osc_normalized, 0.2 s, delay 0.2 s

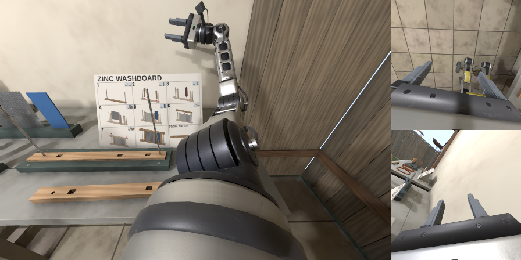R 278 -729 414, 99 -9 12, -15 -62 77, 55. L 348 324 293, 0 0 -100, 0 -100 0, 110. Base. Head -80 34. Camera 56 -87 373, 15 -81 -56, -98 -18 0

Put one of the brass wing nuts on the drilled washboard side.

[-0.025, -0.112, -0.278, 0.252, 0.079, -0.079, 0.00, 0.000, 0.000, 0.000, 0.000, 0.000, 0.000, -1.00, 0.000, 0.000, 0.000, 0.000, 0.000]
